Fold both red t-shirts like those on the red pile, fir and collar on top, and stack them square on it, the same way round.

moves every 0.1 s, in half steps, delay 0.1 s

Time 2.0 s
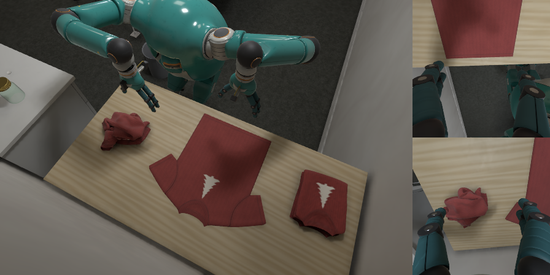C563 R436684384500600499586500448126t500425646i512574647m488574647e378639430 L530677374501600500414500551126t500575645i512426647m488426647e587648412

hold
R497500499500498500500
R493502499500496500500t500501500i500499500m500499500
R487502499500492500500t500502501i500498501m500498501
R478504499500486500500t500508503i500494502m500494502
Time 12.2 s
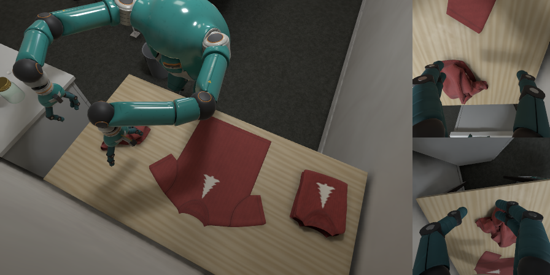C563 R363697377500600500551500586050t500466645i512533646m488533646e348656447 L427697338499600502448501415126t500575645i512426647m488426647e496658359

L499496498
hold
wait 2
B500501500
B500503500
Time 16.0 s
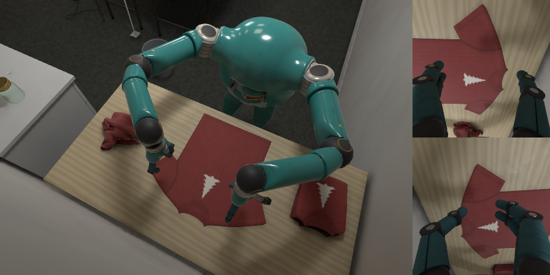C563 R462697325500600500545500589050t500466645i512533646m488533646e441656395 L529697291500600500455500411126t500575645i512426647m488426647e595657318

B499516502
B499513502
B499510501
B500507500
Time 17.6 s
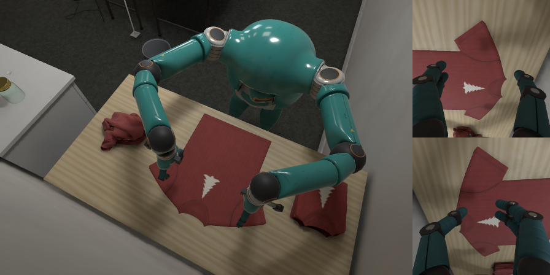C563 R469699321500600500544500590050t500466645i512533646m488533646e450657390 L536699288500600500455500410122t500569647i512430648m488430648e603658315

R496514495t500501500i500499500m500499500 L494516496
R496516495t500503500i500497500m500497500 L496516495t500503497i500499498m500499498
R498516495t500499500i500500501m500500501 L497516497t500499499i500502499m500502499
R498516495 L497516497t500496500i500504500m500504500
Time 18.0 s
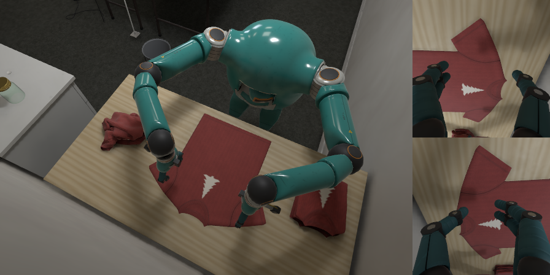C563 R468703320500600500544500590046t500468645i512531646m488531646e449659390 L535703287500600500455500410115t500566646i512434647m488434647e603660314

R497516497t500499500 L497514497t500495500i500504500m500504500
R497516497i500500499m500500499 L495514498i500504500m500504500
R496516495i500499499m500499499 L494516496i500504500m500504500
R496516495 L496516495500498500500t500498500i500504500m500504500
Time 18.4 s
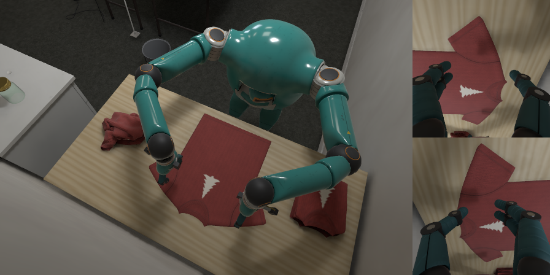C563 R468706319500600500544500590047t500467645i512531647m488531647e449661390 L534706286500600500455500411105t500561646i512439647m488439647e602661314

R498516495 L497516497t500494500i500504500m500504500
R498516496t500504500i500497500m500497500 L497516497t500497500i500504500m500504500
R497516497t500500501i500501500m500501500 L496516495t500494500i500504500m500504500
R496516495t500503500i500498500m500498500 L496516495t500498500i500504500m500504500
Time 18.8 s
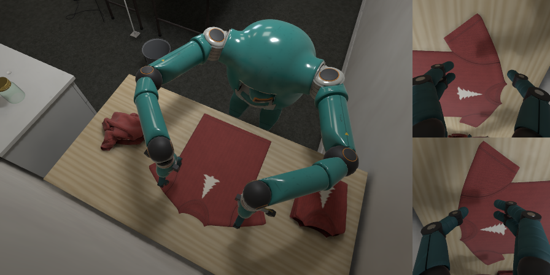C563 R467710318500600500544500590044t500469645i512530646m488530646e450662389 L533710285500600500456500410096t500557646i512444647m488444647e601663314

R498514495t500499500i500500501m500500501 L495516498t500495500i500504500m500504500
R498514496t500501500 L495516498t500493500i500504500m500504500
R497516497t500499500 L497516497t500494500i500505500m500505500
R496518495 L497516497t500493500i500505500m500505500
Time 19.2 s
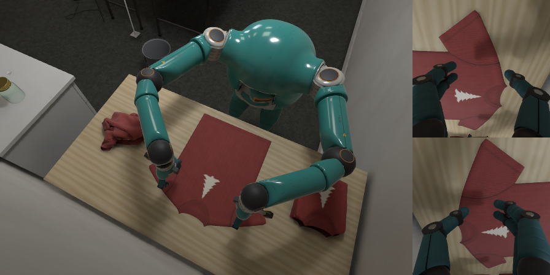C563 R466713317500600500544500590044t500469645i512530647m488530647e450664389 L532713285500600500456500410085t500550646i512449647m488449647e600665314

R496516495t500501500i500499499m500499499 L494516496t500496500i500505500m500505500
R496514495t500501500 L494516496t500494500i500505500m500505500
R496516495 L497514497t500494500i500505500m500505500
R497516497500498500500 L497514497t500495500i500505500m500505500
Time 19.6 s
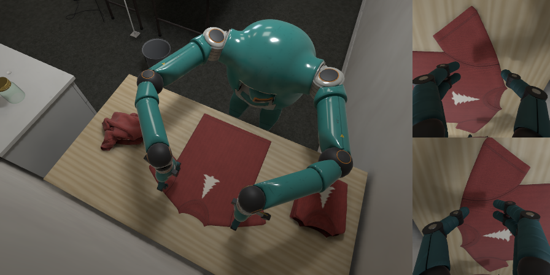C563 R465717316500600500544500590042t500469645i512529646m488529646e450666388 L531717284500600500456500410073t500544646i512455647m488455647e599667314

R498516496t500501500 L497516497i500505500m500505500
R498516495 L497516497t500496500i500505500m500505500
R498516495 L496516495t500496500i500505500m500505500
R497516497 L494516496t500495500i500505500m500505500
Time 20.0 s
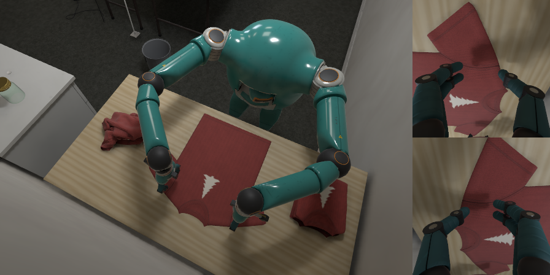C563 R465721315500600500543500590042t500470645i512529646m488529646e451668387 L530721283500600500456500410060t500538646i512461647m488461647e598669314

R497516497 L495516498t500495500i500505500m500505500
R496516495i500499500m500499500e502500499 L497516497t500495500i500505500m500505500
R496514495 L496516495500498500500t500495500i500505500m500505500
R498512496 L497514497t500496500i500505500m500505500
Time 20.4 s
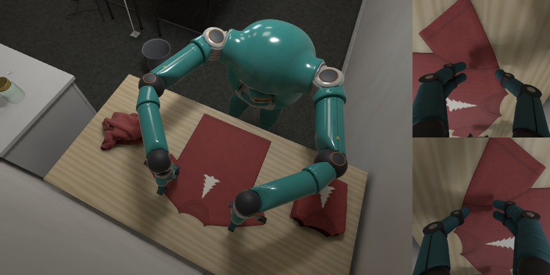C563 R464724314500600500543500590041t500470645i512529646m488529646e451669387 L530724282500600500456500410050t500533646i512466647m488466647e597670314

R498512496 L497512499t500497500i500505500m500505500
R498508496 L497508499t500494498i500504499m500504499
R499506498 L497506499t500499500i500503500m500503500
R500510500 L500508500
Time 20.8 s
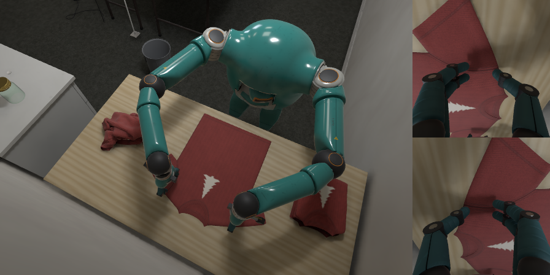C563 R464726313500600500543500590041t500470645i512528646m488528646e451670387 L529726282500600500457500410040t500528645i512471646m488471646e596671315

R500514500 L500514500
R500514500 L500514500
R500512500 L500512500
R500508500 L500508500
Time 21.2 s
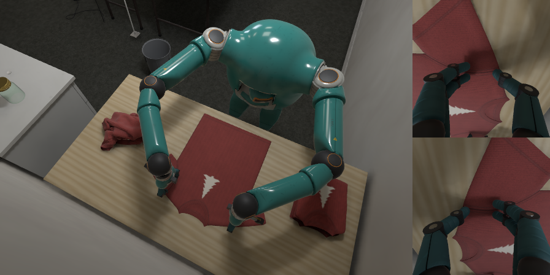C563 R463729313500600500543500590041t500470645i512528646m488528646e451671387 L529729282500600500457500410040t500530646i512472647m488472647e596672315

R500506500 L500506500
R500506500 L500506500
R500506500 L500506500
hold
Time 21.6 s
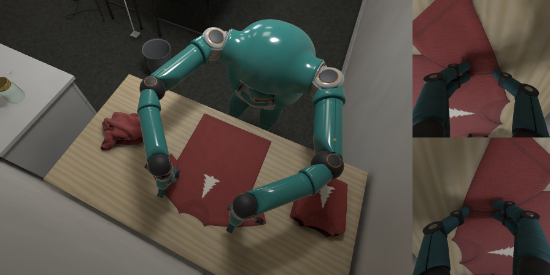C563 R464730313500600500543500590041t500470645i512528646m488528646e451672387 L529730282500600500457500410040t500530646i512472647m488472647e596673315

hold
hold
R500504500i500500501m500500501 L499504498
R500506500t500503500i500498501m500498501 L499506498t500498500i500501500m500501500
Rt500507498i500496499m500496499 Lt500495499i500504499m500504499
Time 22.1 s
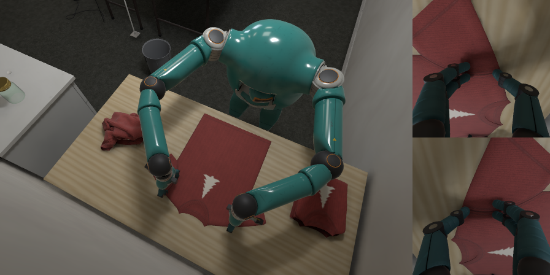C563 R464730313500600500543500590040t500470645i512528646m488528646e451672387 L529731282500600500457500410040t500529646i512472647m488472647e596674315

Rt500514497i500490498m500490498 L500504500t500491498i500507499m500507499
Rt500515496i500488497m500488497 Lt500491497i500508498m500508498
Rt500508498i500492499m500492499 Lt500495498i500505499m500505499
Rt500502500 Lt500498500
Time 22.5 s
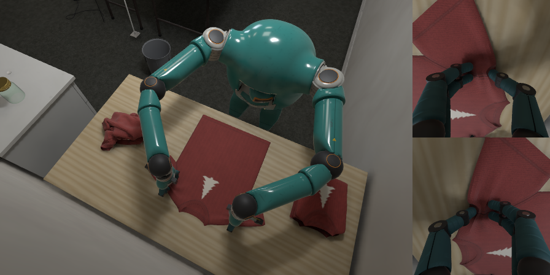C563 R464731314500600501543500590017t500485642i512518644m488518644e451672387 L529731282500600500457500410025t500521644i512479645m488479645e596674315

Rt500497501i500501501m500501501 Lt500501501i500500501m500500501
Rt500493503i500505502m500505502 Lt500503502i500498501m500498501
Rt500491503i500507502m500507502 Lt500505501i500497501m500497501
Rt500492502i500507502m500507502 Lt500504501i500496501m500497501
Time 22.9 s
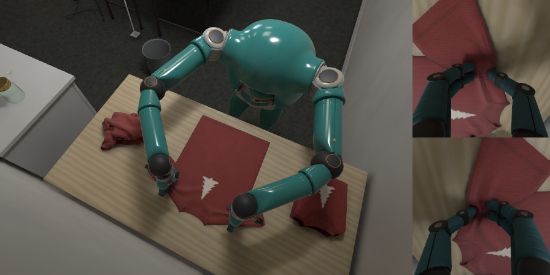C563 R464730313500600500543500590020t500481644i512518645m488518645e451673387 L529731282500600500457500410026t500522645i512479646m488479646e596674315

Rt500493502i500507502m500506502 Lt500503501m500496501
Rt500497501i500503501m500503501 Li500498501m500498501
Lt500496499i500502500m500503500
Rt500504499i500498500m500498500 Lt500491497i500506498m500507498
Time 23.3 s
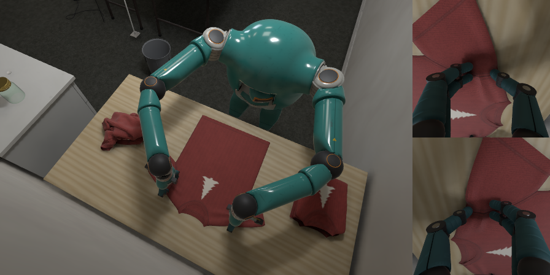C563 R464730313500600500543500590030t500475645i512522646m488522646e451672387 L529731282500600500457500410030t500525645i512477646m488477646e596674315

Rt500508498i500495499m500495499 Lt500488496i500509498m500509497
Rt500511497i500492498m500492498 Lt500489497i500509498m500509498
Rt500515495i500488497m500488497 Lt500491497i500508498m500508498
Rt500514494i500488496m500488496 Lt500493498i500507498m500507498
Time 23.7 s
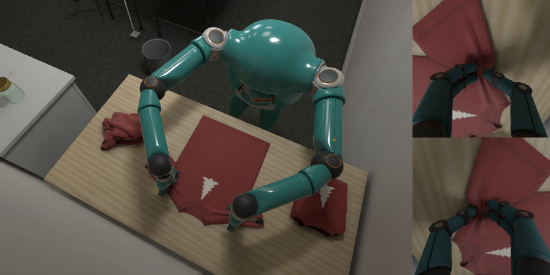C563 R464731313500600500543500590011t500487642i512515644m488515644e451673387 L529731282500600500457500410007t500511641i512487644m488487644e596674315

Rt500510497i500491498m500491498 Lt500496499i500505499m500504499
Rt500504499 Lt500498500i500503500m500503500
Rt500503500i500497500m500496500 Lt500499501
Rt500504499i500496499m500495499 Lt500497500i500503500m500503500
Ri500496499 Lt500496499i500504499m500504499
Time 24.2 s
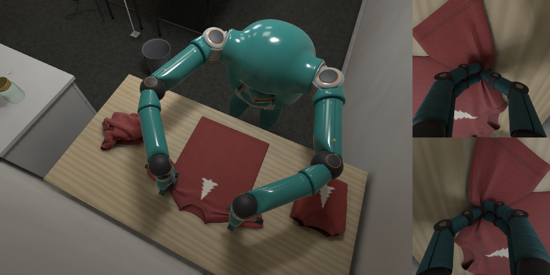C563 R464731313500600500543500590001t500492641i512510644m488510644e451673387 L529731282500600500457500410000t500508641i512491643m488491644e596674315

Rt500507498i500494499m500493498 Lt500493498i500506499m500506499
Rt500510495i500491497m500490496 Lt500492497i500506499m500508498
Rt500514493i500488495m500488495 Lt500490496i500507498m500509497
Rt500517491i500486494m500485494 Lt500490496i500508497m500511496
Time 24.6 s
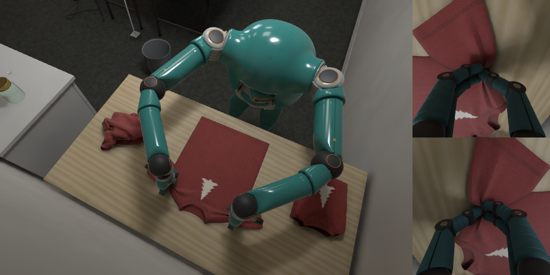C563 R464731313500600500543500590000t500492642i512508644m488509644e451673387 L529731282500600500457500410000t500504641i512496643m488493644e596674315

Rt500518490i500485493m500484493 Lt500488494i500509496m500513494
Rt500519489i500485493m500483492 Lt500486492i500512494m500515493
Ri500485493m500483492 Lt500486492i500513494m500514493
hold
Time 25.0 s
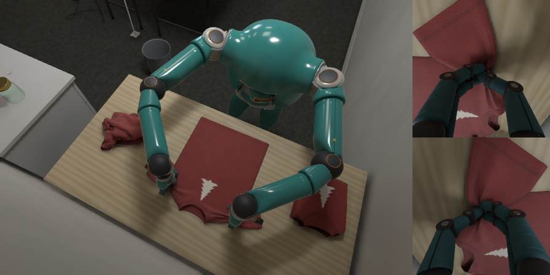C563 R464731313500600500543500590000t500494642i512506644m488509645e451673387 L529731282500600500457500410000t500499640i512499642m488498643e596674315

Rt500519489 Lm500513494
Rm500483492 Lt500486491i500513494
Lt500485491m500514493
Li500513493
Li500513493
Lt500484490i500514493
hold
Lm500514493
R500500500 L502500499498500501500i500514492m500515492
R500494500498500501500 L502494499
R500486500495500502500 L499488498496500502500t500483489
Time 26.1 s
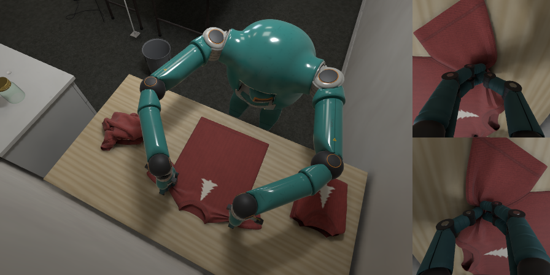C563 R464730314500600500543500590000t500494642i512506644m488508645e451672387 L529731282500600500457500410000t500499641i512500644m488500644e596674314

R500480500493500503500m500482492 L499480498495500502500
R500474500493500503500 L500474500493500503500i500515492
R500472500493500503500i500485493 L498470501493500503500
R500472500493500503500t500519489 L500470500493500503500
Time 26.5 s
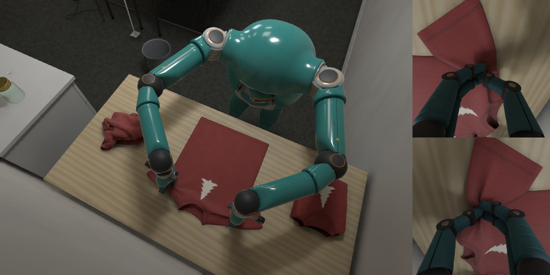C563 R464726313497600495543506590000t500494642i512505644m488508645e449670389 L529726282498600495457495410000t500498640i512500643m488501643e599671314

R497472499493500503500 L500472500493500503500
R499474498493500503500m500482491 L500474500493500503500
R500478500495500502500t500520489 L500476500493500503500
R500484500496500502500 L500482500495500502500
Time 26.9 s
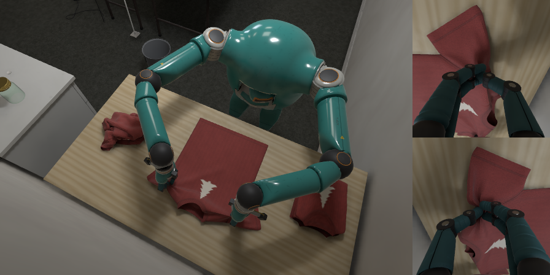C563 R463720313495599490543511590000t500494642i512505644m488508645e447668391 L529721282496599490457489410000t500498640i512500643m488501643e601669314

R500490500496500502500t500520488 L500490500
R500496500i500484492 L500496500
Rt500520488 L500498500
hold
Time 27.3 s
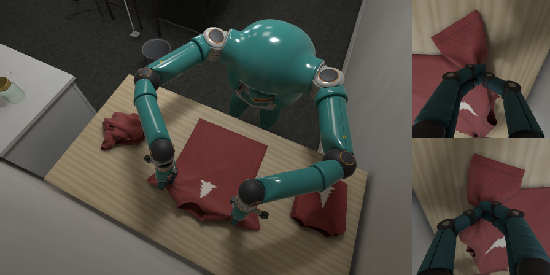C563 R463718313494599487543514589000t500495642i512505644m488508645e447667392 L529718282495599488457486411000t500498640i512500643m488501643e602667314

R500500500
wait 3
R500494500498500501500 L500494500498500501500
R500484500496500502500 L500486500495500502500
R499470498493500503500 L499470498492500506500
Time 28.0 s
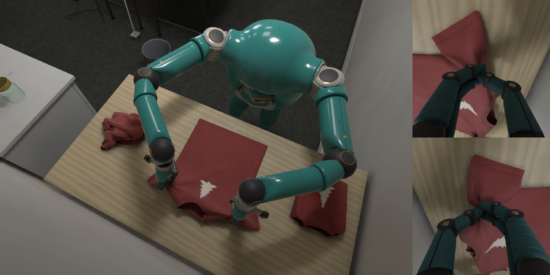C563 R463717313494599487543515589000t500495642i512505644m488508645e447667392 L529717282494599487457485411000t500498640i512500643m488501643e602667314

R499458498489500505500e492476512 L499458498490500507500
R497442499485500507500e492468517 L499442498485500507500e513470501
R497432497484500509500m500481491e491468515 L500432496484500507500
R498422495480500509500e494466516 L498422495481500511500
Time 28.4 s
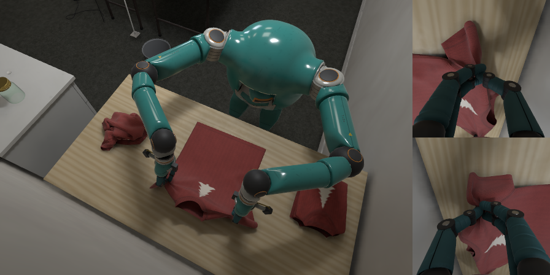C563 R463706312489597478542525587000t500495642i512505644m488508645e445662394 L528706281489597477458475413000t500498640i512500643m488501643e605663314

R500428496480500509500e493470518 L498428496480500509500
R498424495481500511500m500481490e497466517 L498426495480500509500
R497422493481500511500 L497422493480500509500
R497424493480500509500 L498424495481500511500
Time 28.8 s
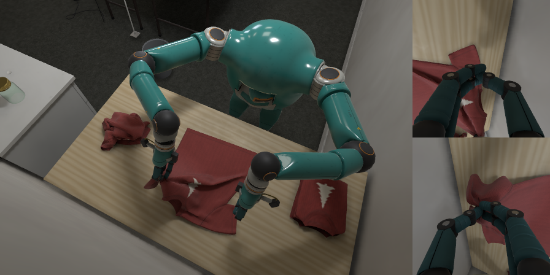C563 R462690311482591463539541583000t500495642i512505644m488508646e444655398 L528690279482591463460459418000t500498640i512500643m488501643e608655315

R497424493480500509500 L496424495481500511500
R496426491482500508500 L496426491482500508500t500486492i500512494m500512494
R494424492482500508500 L496424491484500507500t500492495i500507496m500507497
R493424490483502510500 L496424491484500509500t500498498i500503499m500502499
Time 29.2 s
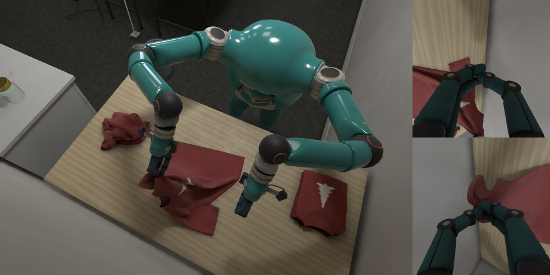C563 R461673309477584451536555576000t500495642i512504644m488508646e444649400 L527673277476584451463445425000t500498641i512500644m488501643e610649316

R495424489483502510500 L495424489483500510500t500503501i500498501m500498501
R497426488482500508500 L494428487482500508500t500507502i500496502m500495502
R494426487482498508500e509470505 L492426488482500508500i500496502m500495502
R492426488483500510500 L491426489482500508500t500506502i500496502
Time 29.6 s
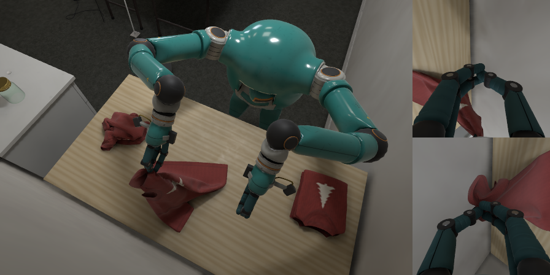C563 R460654306471573439532568566000t500495642i512504644m488508645e446642401 L525654274471573439468432434000t500501641i512498645m488499644e609642319

R494426487482500508500 L492426488482500508500t500506502
R493428485484500507500 L494428487484500509500m500495502
R493432485484500507500 L494432487484500509500t500506502
R496440486485500507500 L494442487485500507500t500506502
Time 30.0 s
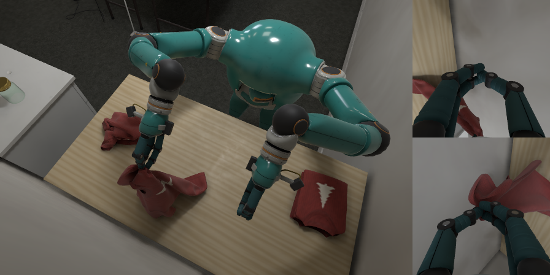C563 R458639303467565431528576558000t500495642i512504644m488507645e448638401 L524639272467565431472424442000t500501640i512498645m488499644e608638320

R496454491490500507500 L495454489489500505500i500495502m500494503
R498468495492500506500 L495470494493500503500t500507503
R498482496495500502500 L498482496495500502500
R499490498 L499492498t500505502
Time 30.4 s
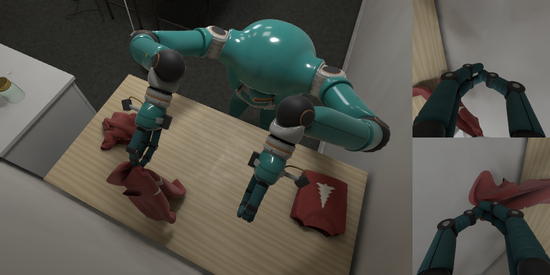C563 R458630301464558427525582552000t500495642i512504644m488507645e450635401 L523630269465558427474419448000t500505642i512495647m488496646e606635322

Lt500497498i500503498m500502498
R500500500 L500500500t500485493i500512494m500512494
Lt500477487i500519489m500519489
Lt500482490i500516492m500516492
